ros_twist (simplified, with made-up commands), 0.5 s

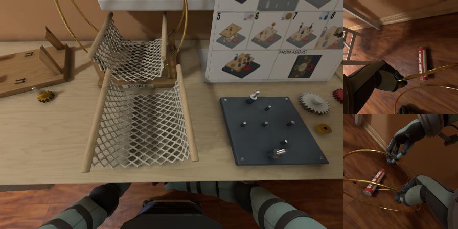R 410 27 280, -12 4 -99, 99 6 -12, 0, tips 12 47 100, 17 35 102, 4 38 104. L 483 108 287, -37 -34 -87, -32 -83 46, 0, tips 9 -42 102, 17 -40 104, 3 -44 106. Base. Head 0 32. Camera 325 0 1063, 49 0 -87, 0 -100 0

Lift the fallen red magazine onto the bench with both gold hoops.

right_twist: {linear: {x: 0.020, y: 0.045, z: -0.004}, angular: {x: 0.22, y: -0.42, z: 0.14}}
right_gripper: {position: 0.000}
right_thumb: {thumb_x: 0.000, thumb_y: 0.000, thumb_z: 0.000}
right_index: {index_x: 0.000, index_y: 0.000, index_z: 0.000}
right_middle: {middle_x: 0.000, middle_y: 0.000, middle_z: 0.000}
left_twist: {linear: {x: 0.001, y: 0.000, z: 0.006}, angular: {x: -0.06, y: 0.08, z: -0.03}}
left_gripper: {position: 0.000}
left_thumb: {thumb_x: 0.000, thumb_y: 0.000, thumb_z: 0.000}
left_index: {index_x: 0.000, index_y: 0.000, index_z: 0.000}
left_middle: {middle_x: 0.000, middle_y: 0.000, middle_z: 0.000}
cmd_vel: {linear: {x: 0.000, y: 0.000}, angular: {z: 0.000}}
head: {pan: 0.00, tilt: 0.00}
